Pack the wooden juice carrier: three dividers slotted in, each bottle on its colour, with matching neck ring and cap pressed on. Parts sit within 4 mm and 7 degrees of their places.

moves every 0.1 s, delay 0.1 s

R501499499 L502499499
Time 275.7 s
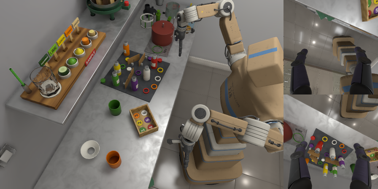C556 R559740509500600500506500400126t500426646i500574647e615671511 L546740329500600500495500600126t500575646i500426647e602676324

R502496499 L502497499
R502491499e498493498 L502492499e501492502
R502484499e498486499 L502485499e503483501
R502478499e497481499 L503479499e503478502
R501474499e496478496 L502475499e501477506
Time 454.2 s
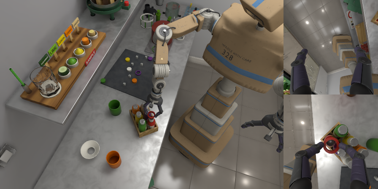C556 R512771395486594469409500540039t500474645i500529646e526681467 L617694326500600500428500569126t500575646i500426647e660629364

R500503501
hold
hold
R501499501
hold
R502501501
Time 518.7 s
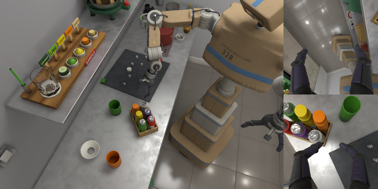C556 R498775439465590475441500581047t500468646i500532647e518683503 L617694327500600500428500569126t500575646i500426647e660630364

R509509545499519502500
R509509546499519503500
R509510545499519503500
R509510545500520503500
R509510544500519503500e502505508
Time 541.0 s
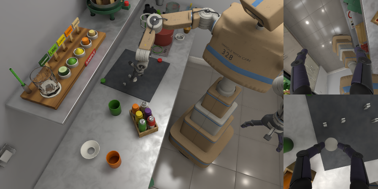C556 R485783473474594522564500577031t500477645i500525646e518687499 L617694327500600500428500569126t500575646i500426647e660630363

R516479450500496500500e507484451
R515479450500496500500e512485451 Le497501501
R515479450500496500500e516488453
R516479450500496500500e520488452
R515481455e523489454
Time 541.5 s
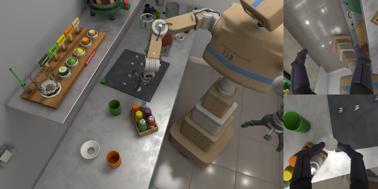C556 R492772445472594520558500581031t500477645i500525646e523680475 L617694327500600500428500569126t500575646i500426647e660630364

R512484463500498500500e522492462
R508490475e517498473
R504498488
R502503498
R501503502
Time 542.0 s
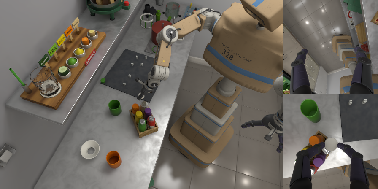C556 R497767427472594520556499583031t500477645i500525646e532677459 L617694326500600500428500569126t500575646i500426647e661629363

hold
hold
hold
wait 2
R501499503
hold
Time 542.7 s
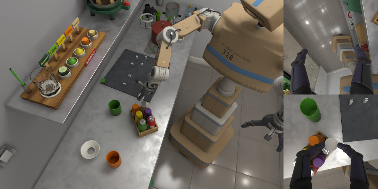C556 R497768427472594519556500583031t500477645i500525646e532677459 L617694327500600500428500569126t500575646i500426647e661629363

hold
hold
R505499496
R509501490501500500500
R512506487
R513511486501500499500
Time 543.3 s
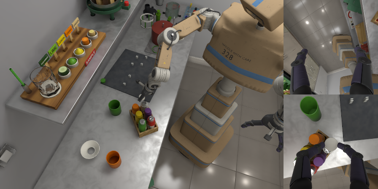C556 R499769424472594520556499583031t500477645i500525646e535679454 L617694327500600500428500569126t500575646i500426647e661629363

R509512491
R505511497
R502510501
R501510502
R501510502
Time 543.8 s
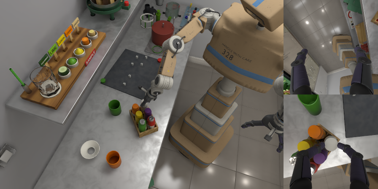C556 R501775420473594521556498583031t500477645i500525646e540686450 L617694326500600500428500569126t500575646i500426647e661629363

R502509502
R502509502
R502510502
R502509502
R502507503500499500500
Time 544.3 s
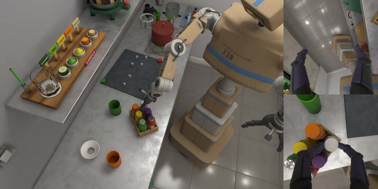C556 R501779420472594521556498583031t500478645i500525646e542689448 L618694327500600500428500569126t500575646i500426647e661629363

R502502503
R502498503
R501494503
R502492503
R502492503
